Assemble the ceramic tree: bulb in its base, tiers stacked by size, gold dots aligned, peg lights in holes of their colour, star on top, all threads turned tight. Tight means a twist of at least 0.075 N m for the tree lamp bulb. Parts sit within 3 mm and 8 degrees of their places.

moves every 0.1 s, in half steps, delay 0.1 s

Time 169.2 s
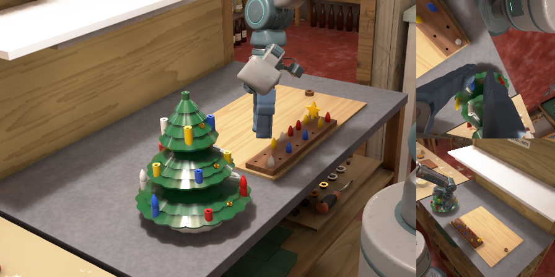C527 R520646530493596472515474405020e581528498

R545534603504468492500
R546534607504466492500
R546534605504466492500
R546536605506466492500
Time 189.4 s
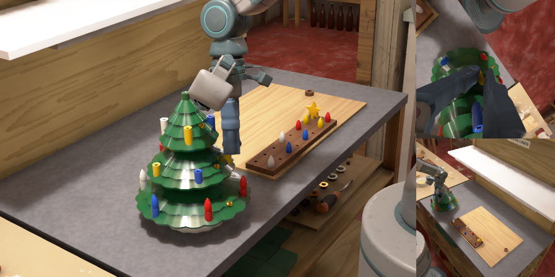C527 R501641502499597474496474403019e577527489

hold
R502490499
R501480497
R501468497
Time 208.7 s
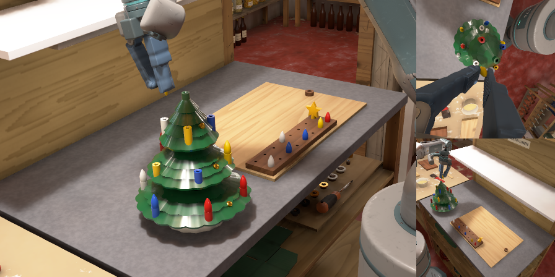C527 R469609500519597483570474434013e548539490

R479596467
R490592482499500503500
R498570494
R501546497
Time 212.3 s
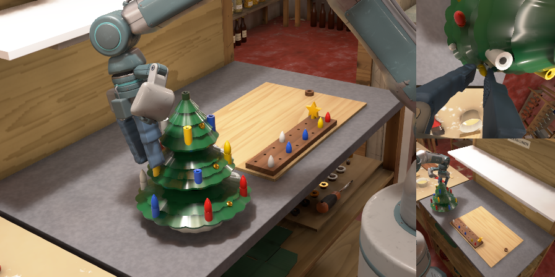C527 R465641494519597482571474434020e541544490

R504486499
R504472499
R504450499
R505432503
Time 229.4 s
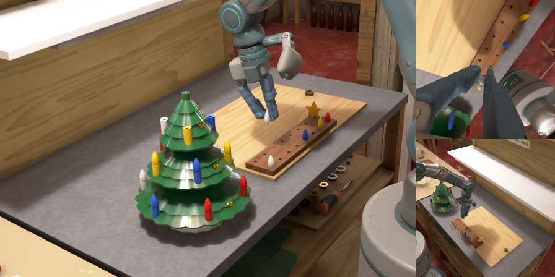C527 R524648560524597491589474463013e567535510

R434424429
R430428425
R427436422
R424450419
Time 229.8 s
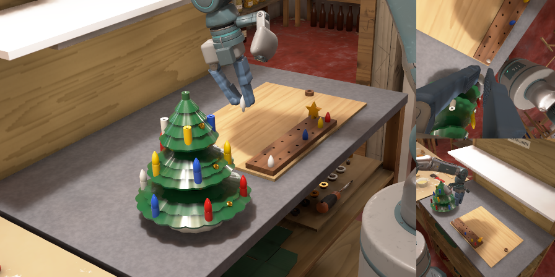C527 R509632544524597491589474463013e566533502

R421466416
R424486419
R434504429
R455516449499502503500
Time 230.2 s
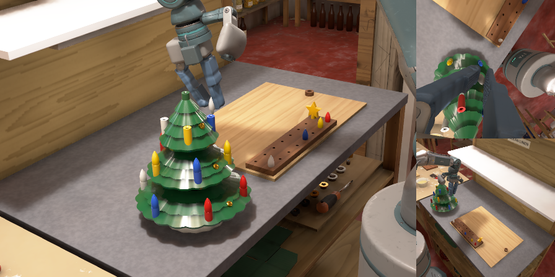C527 R492629527525596490589473463013e559535497

R473522469
R489516487
R499506496
hold
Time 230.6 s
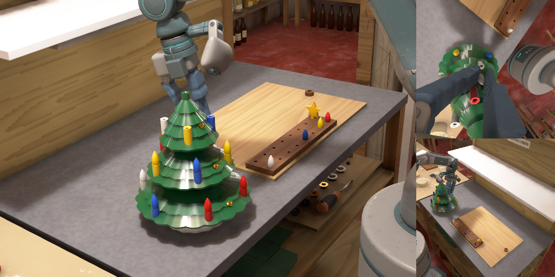C527 R488632523524597490589474463013e556536497

hold
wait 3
R504498501
hold
hold
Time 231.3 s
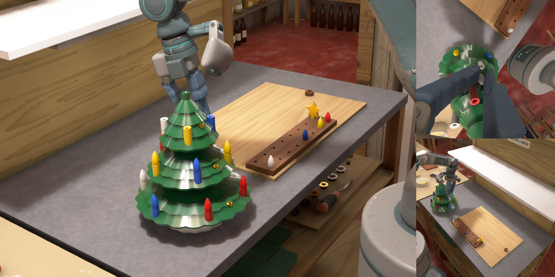C527 R489632523524597490589474463013e556536497

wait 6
R511508503
R517518507
R517524507
R511526503
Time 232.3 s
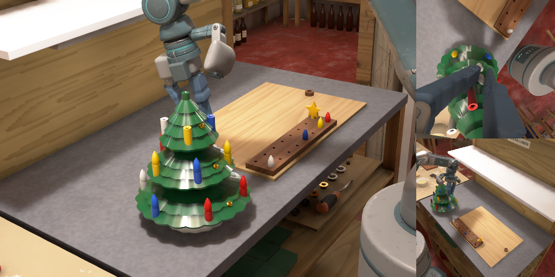C527 R490635524524597490589474463013e556536497

R508524500
R506520500
R504510501
hold
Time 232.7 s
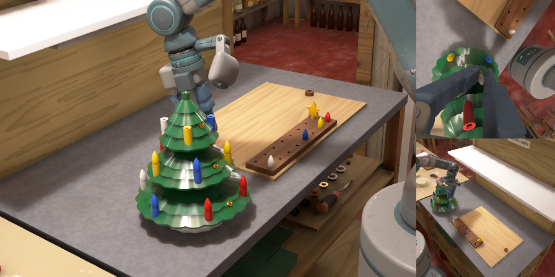C527 R491640525524597490589474463012e556537498

hold
R504496499500500500510
R504498499500500500507
hold
hold
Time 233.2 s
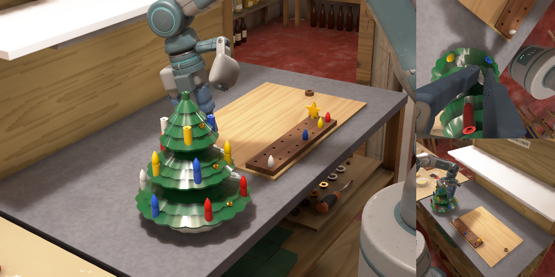C527 R492641525524597490589474463020e555537498

R502494499
R504486499
R506474498
R506456500
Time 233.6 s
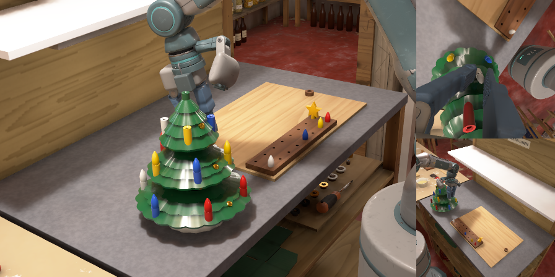C527 R491640524524597490589474463020e556536498

R508444504500502500500
R522446518500508500500
R542458535500516500500
R564474557500526500500
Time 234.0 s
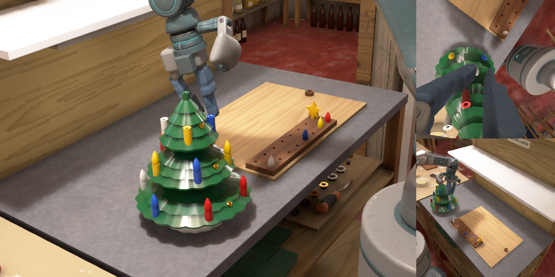C527 R494630526524597489588474460020e561534497

R581490571500534500500
R590502581500538500500
R595510581502540499500
R593518582502540499500
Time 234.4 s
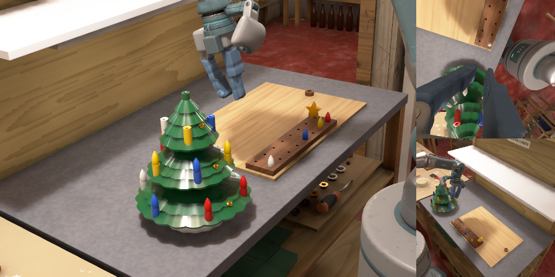C527 R510627541520597483576474441020e570531500

R593526582501540497500
R591534583501540497500
R590538581502538499500
R590540581504538499500
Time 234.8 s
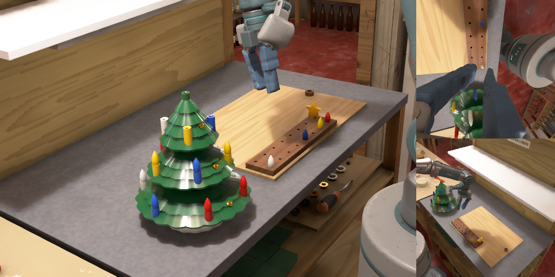C527 R532634561513597477552474418020e578531509

R590538581504538499500
R588538581501540497500
R586538582501540497500
R584542581502540499500
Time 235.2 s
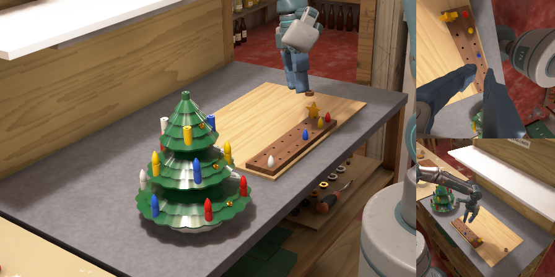C527 R549641577507597475529474408020e581534518

R583548577502538499500
R568560563502532499500
R548570546501522497500
R527562525501512497500
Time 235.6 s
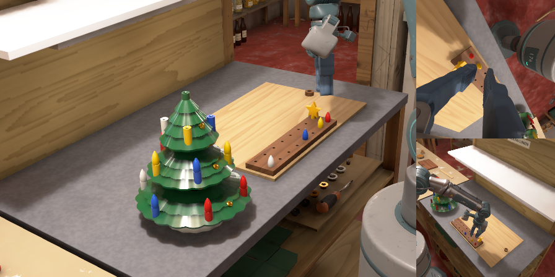C527 R568654594499596473500473404020e587542535

R509548510502506499500
R502526499
R499508498
R499500498
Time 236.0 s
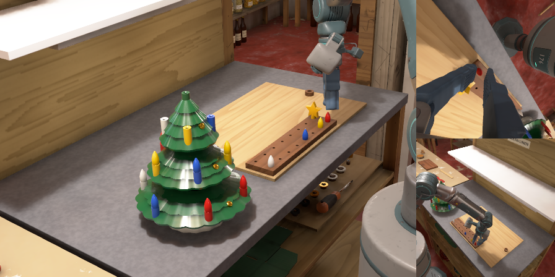C527 R570663597498596473496473404020e587544539

hold
hold
hold
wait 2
R496496495
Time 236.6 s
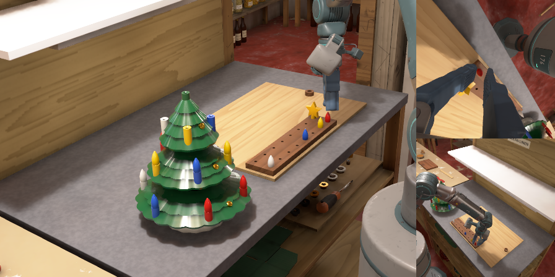C527 R570664597499596474496474404020e587545539

hold
hold
hold
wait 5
R500504494
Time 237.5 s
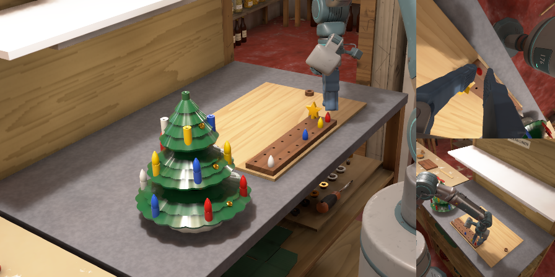C527 R570663597499596474496474404020e587544539

R501512491
R500522492
R500530494
R501528496
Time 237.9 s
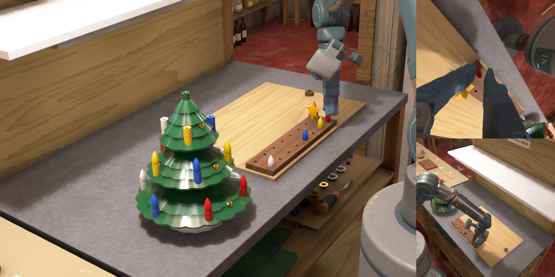C527 R570667596499596474496474404020e587545539

R499520498
R500510500
R500502500502500499490
hold
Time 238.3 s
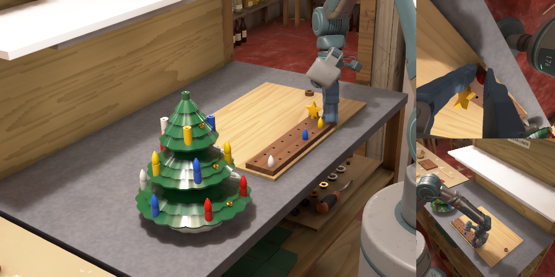C527 R570672596499596474496474404020e586547542

hold
hold
R499496498
R499488498500500500497
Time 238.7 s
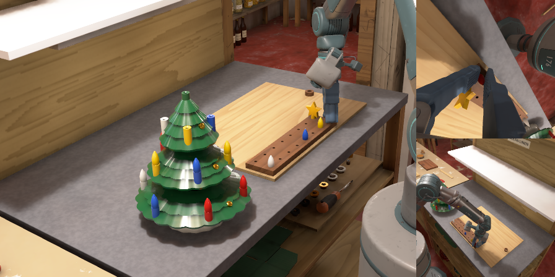C527 R570672596499597474496474403013e586547542

R499474498500500500497
R499458496500500500497
R498440494500500500505
R495416491500496500500
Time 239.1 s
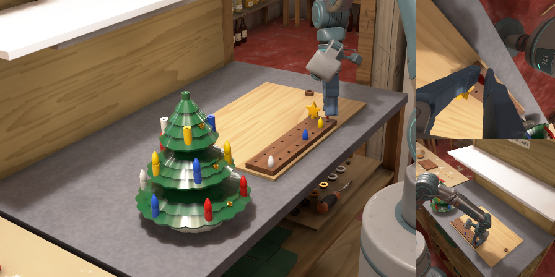C527 R570663596499597474496474403013e587544538

R487398485500492500500
R474396470500484500500
R459404456497476499500
R444430440497466499500
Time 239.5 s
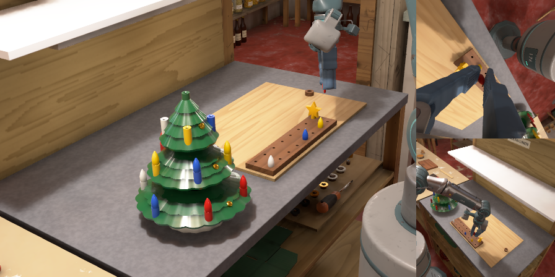C527 R566644592501597475505475403013e588538528

R434456431497460499500
R434474429498460501500
R440482435498464501500
R455488449498472501500
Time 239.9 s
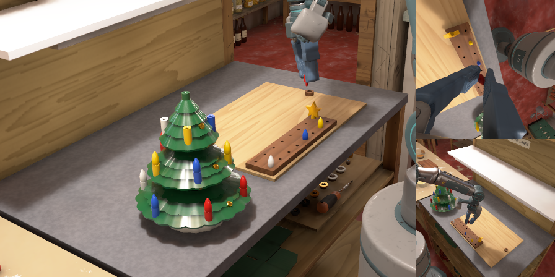C527 R550635576510597476534474410013e583532514

R465490463498478501500
R464488465498480501500
R456484459501476502500
R441478447501468502500
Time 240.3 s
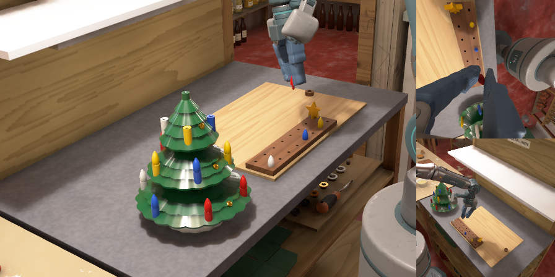C527 R541633568514597478550474417013e580531509

R427474435500460500500
R417472428500454500500
R411470423498450501500
R410468421498450501500
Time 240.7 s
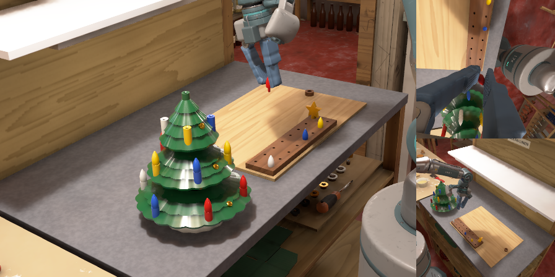C527 R523627553521597485575474439013e575530502

R408468422498450501500
R408468422498448501500
R409470424496448501500
R411470423497450503500
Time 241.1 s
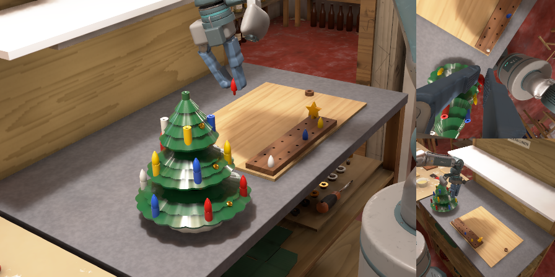C527 R503620536526596493592473472013e567531497

R412472425499452503500
R423476434498458501500
R435482445498464501500
R452486461499472503500
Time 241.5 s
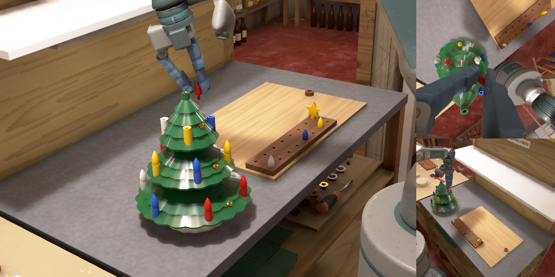C527 R485615521527596501596473504013e558535493

R468492472501482502500
R487496485500490500500
R496498495
hold
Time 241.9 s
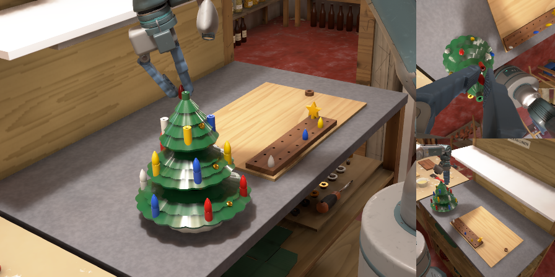C527 R481615518526596504596473513013e555536491

hold
R504498501
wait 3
R504496501
R507496502
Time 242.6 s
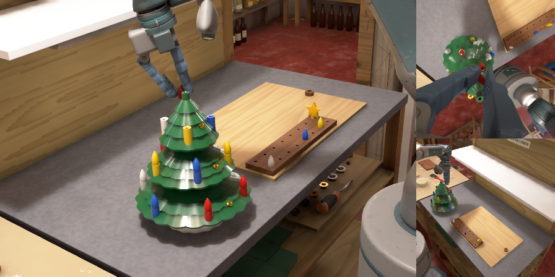C527 R481615518526596504596474513013e555536491

hold
hold
R504498499
hold
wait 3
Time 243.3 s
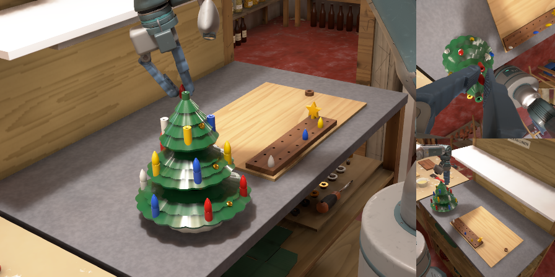C527 R481615518526596504596474513013e555536491

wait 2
R509502508
R514510512
R514518510
R508520504
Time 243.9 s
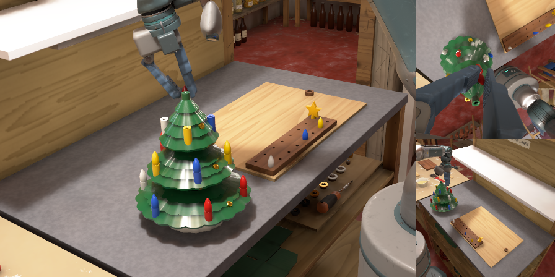C527 R483617520526597503596474513013e556535492

R504520501
R502516499
R502508499
hold
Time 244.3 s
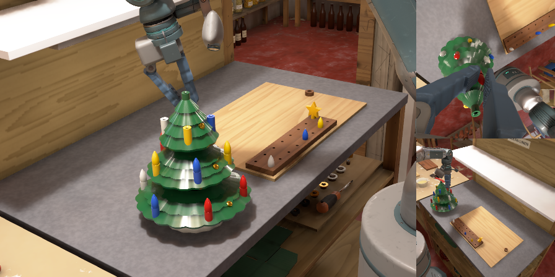C527 R483621520526596504596474512013e555536492

hold
hold
R504498499500500500510
R504498499500500500507
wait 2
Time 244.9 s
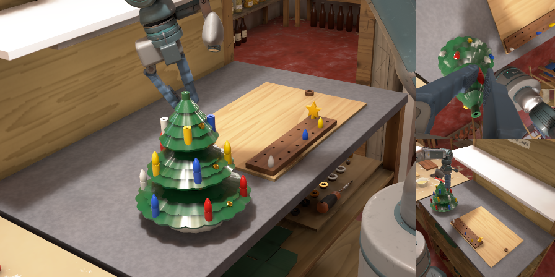C527 R483621520526596504596474512020e555536492

R504492501
R504482501
R504468501
R504456501
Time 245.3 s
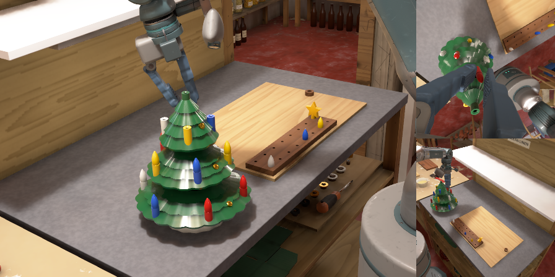C527 R483619520526596504596473513020e556535492

R510452505501498502500
R523458514501494502500
R539474523503488501500
R552496532505484503500
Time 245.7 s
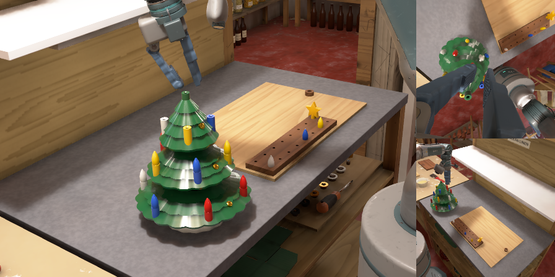C527 R486610522525597505595475516020e559534491

R558520536507480502500
R559542536507480502500
R559564536507480502500
R562582537509478501500
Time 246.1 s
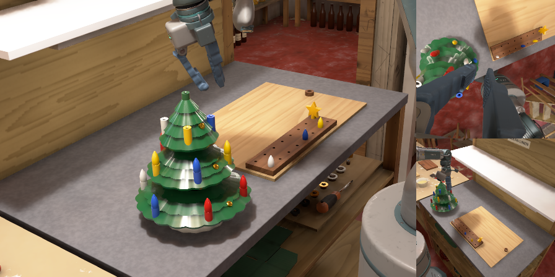C527 R498617530522597513593476528020e569530490

R562590537509478501500
R561594535507478502500
R559594534508478504500
R559594534508478504500
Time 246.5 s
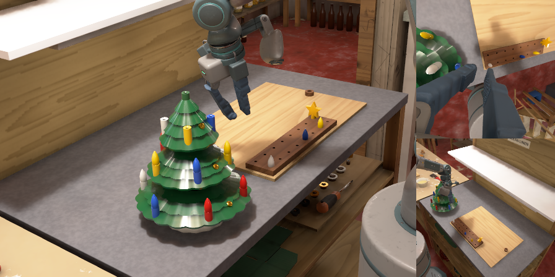C527 R511638538518596521587475542020e575528490

R554590531506480505500
R546582527505482503500
R536564520505486503500
R525546513505490503500
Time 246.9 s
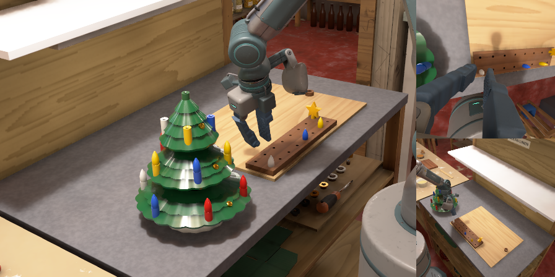C527 R522659546512595527581475553020e573529495

R516528505503494501500
R509512501
hold
hold
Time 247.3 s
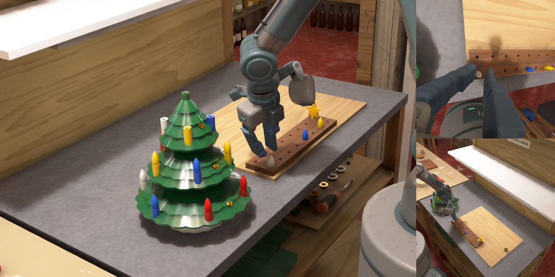C527 R524663547511595529579474555020e572530496

hold
hold
hold
R500498500
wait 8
R506504500
R509512501
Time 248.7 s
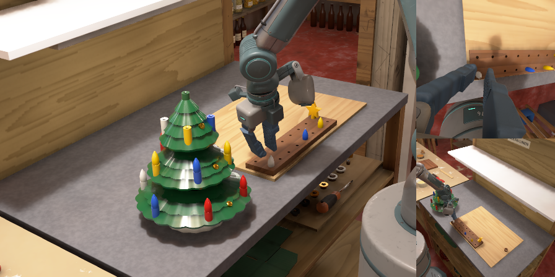C527 R524663547511595529579474555020e572530496

R509524501
R504530501
R502526499
R501520496
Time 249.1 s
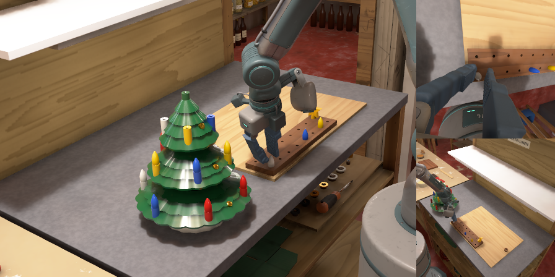C527 R525669547511595529579474555020e567532499

R501510496
R501502497501500502489
hold
R502498499500500500500
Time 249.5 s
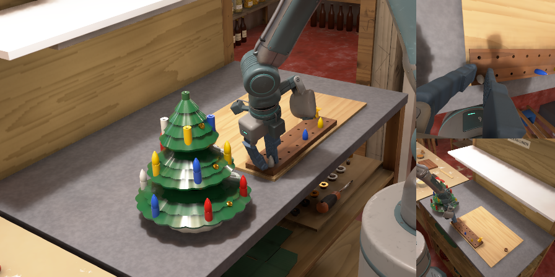C527 R525671547510595529580475555015e566532499

hold
R502496499
R502488499
R502478499
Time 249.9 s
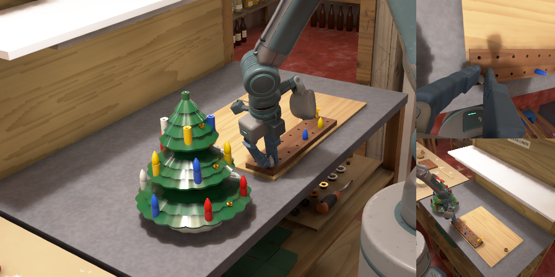C527 R525671547511595529579474555012e567532499

R496464499500498500500
R487452498
R470438493500494500500
R453426490502490499500
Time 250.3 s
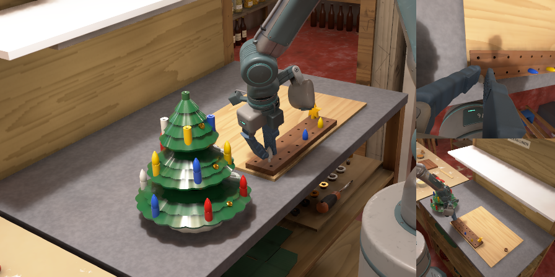C527 R523664547510595529579474556012e571530496

R438416488502486499500
R427412487503484501500
R422410487503484501500
R423410482503482501500
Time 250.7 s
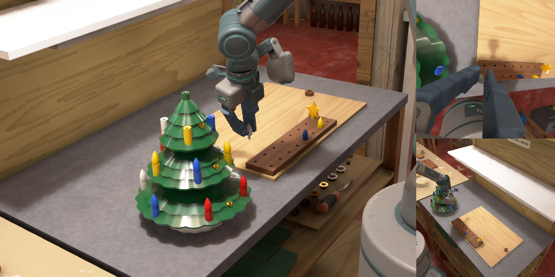C527 R510647544507595531573474563012e575528491

R423412480501480502500
R424412480501480502500
R425414475501478502500
R425416469499476503500
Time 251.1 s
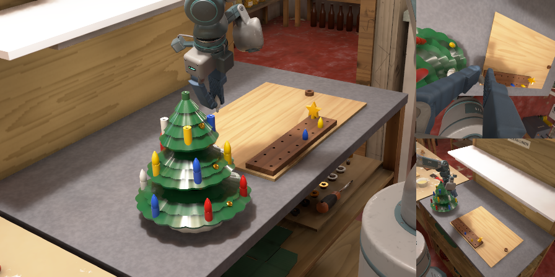C527 R491625539501594533562473574012e573528488

R431424453498474501500
R437438434498472501500
R448460414500470500500
R461480401499468498500
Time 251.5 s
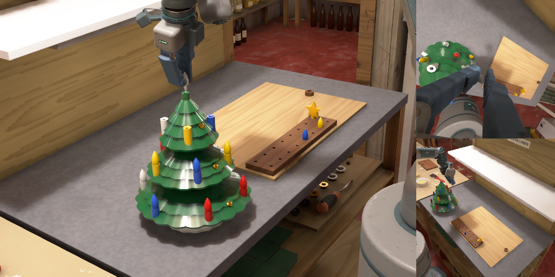C527 R477611529496595532548474584012e571529486

R472498404497472499500
R481512418496478499500
R489522445498484501500
R495526470498490501500
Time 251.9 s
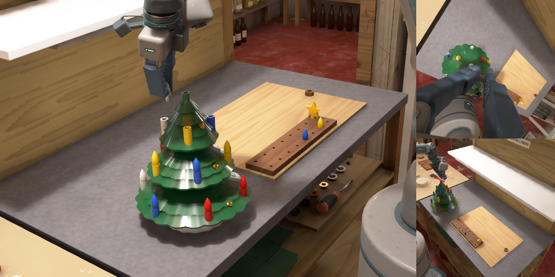C527 R470610509490595530529474592012e569529482

R500516487
R501504497
hold
R504498499
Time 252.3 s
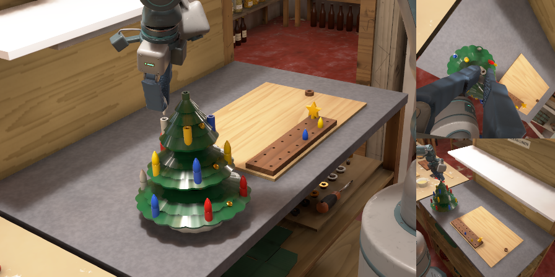C527 R469614505489595529525475593012e568529481

hold
hold
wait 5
R502502512
R498508521
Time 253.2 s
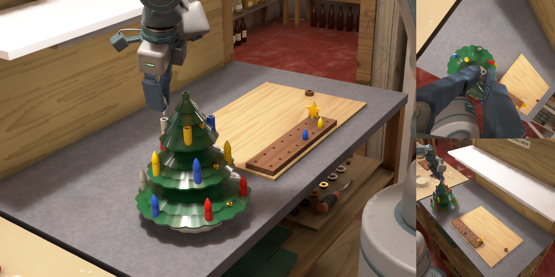C527 R469614505489595529525475593012e568529481

R498518520
R500522508
R503522501
R504516499
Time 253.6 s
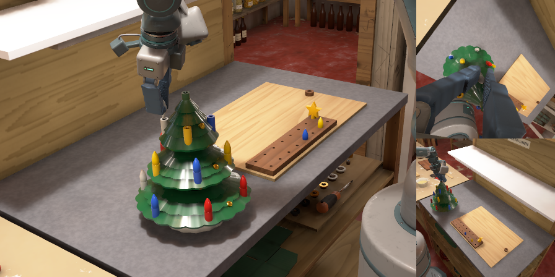C527 R468619509489595529525475593012e566530482

R504508499
hold
hold
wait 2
R504498501500500500510
